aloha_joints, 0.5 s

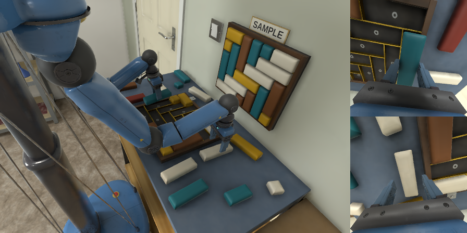R joints 4 22 89 0 -111 -2, 559 -251 70, 0 0 -100, 3 100 0, 70. L joints -7 2 121 0 -114 8, 444 170 95, 14 -1 -99, -1 100 -1, 48. Torso joints 845. Base. Camera 99 -677 741, 36 66 -66, 89 -45 4
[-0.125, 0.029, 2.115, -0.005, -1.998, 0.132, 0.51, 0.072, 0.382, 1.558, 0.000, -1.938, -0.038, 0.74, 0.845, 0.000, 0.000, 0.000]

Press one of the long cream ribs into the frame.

[-0.140, 0.036, 2.105, -0.004, -1.994, 0.148, 0.40, 0.080, 0.392, 1.538, 0.003, -1.932, -0.038, 0.74, 0.845, 0.000, 0.000, 0.000]
